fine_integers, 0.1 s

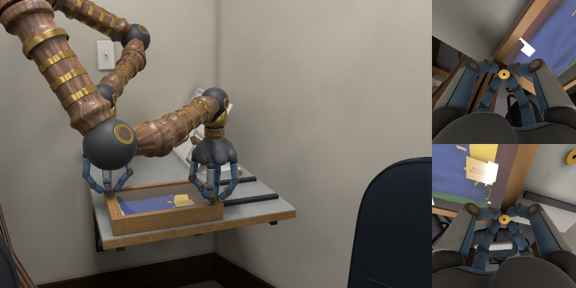R 596 -171 70, 0 -1 -100, 86 -51 1, 28, tips 0 -23 177, 23 -1 177, 0 24 177, -24 -1 178. L 306 -15 71, 0 0 -100, 98 -18 0, 29, tips 0 24 177, 27 -3 179, -1 -24 177, -22 2 177. Base. Camera 154 -1293 587, 35 89 -29, 93 -37 1
59601,-17078,7017,27228,15538,9,2789,0,-2311,17691,2320,-102,17748,-6,2438,17732,-2400,-103,17819,30578,-1465,7109,24178,20058,56,2856,0,2408,17728,2672,-322,17854,-131,-2408,17734,-2237,164,17705,0,0,0

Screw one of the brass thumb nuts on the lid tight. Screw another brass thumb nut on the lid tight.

59588,-17032,7134,25589,18223,-4,2716,0,-2386,17674,2426,-103,17796,44,2358,17763,-2507,-97,17818,30573,-1431,7114,22058,22389,48,3021,0,2500,17821,2673,-345,17841,-86,-2493,17784,-2386,100,17763,1,5,4
